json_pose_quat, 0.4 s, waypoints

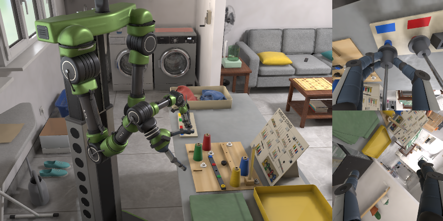R 541 -169 1231, 62 61 -50, -20 73 65, 126, tips 0 -75 146, 12 74 147, -12 74 147. L 187 579 892, 32 8 -94, -28 96 -1, 21, tips 0 20 145, 12 -19 147, -12 -18 146. Base. Camera 1007 -1124 1932, -45 77 -45, 87 50 0
{"right": {"position": [0.541, -0.169, 1.231], "rotation": [0.347, 0.028, 0.864, 0.363], "gripper": 0.126, "thumb": [0.000, -0.075, 0.146], "index": [0.012, 0.074, 0.147], "middle": [-0.012, 0.074, 0.147]}, "left": {"position": [0.187, 0.579, 0.892], "rotation": [0.169, -0.141, 0.975, 0.018], "gripper": 0.021, "thumb": [0.000, 0.020, 0.145], "index": [0.012, -0.019, 0.147], "middle": [-0.012, -0.018, 0.146]}, "base": [0.000, 0.000, 0.000]}

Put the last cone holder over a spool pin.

{"right": {"position": [0.540, -0.168, 1.231], "rotation": [0.345, 0.027, 0.865, 0.363]}, "left": {"position": [0.187, 0.579, 0.868], "rotation": [0.169, -0.141, 0.975, 0.019], "gripper": 0.006, "thumb": [0.000, 0.012, 0.143], "index": [0.012, -0.011, 0.144], "middle": [-0.012, -0.013, 0.144]}}
